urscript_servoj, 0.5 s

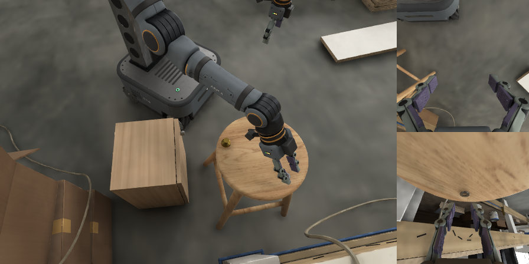R joints 37 8 48 4 -47 4, 730 -313 494, 61 -9 -79, 14 99 -1, 36. L joints 0 0 102 0 -102 0, 422 217 459, 0 0 -100, 0 100 0, 106. Torso joints 426. Camera 646 -616 1141, -28 36 -89, 82 57 -3
servoj([0.6495, 0.1411, 0.8333, 0.0689, -0.8223, 0.0623]) # right
rq_move(169) # right
servoj([-0.0018, -0.0004, 1.7816, -0.0016, -1.7779, -0.0002]) # left
rq_move(0) # left
set_torso([0.426])

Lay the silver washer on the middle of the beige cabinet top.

servoj([0.6547, 0.1364, 0.8179, 0.0630, -0.8106, 0.0650]) # right
servoj([0.0006, 0.0009, 1.7886, -0.0001, -1.7883, 0.0002]) # left
set_torso([0.418])
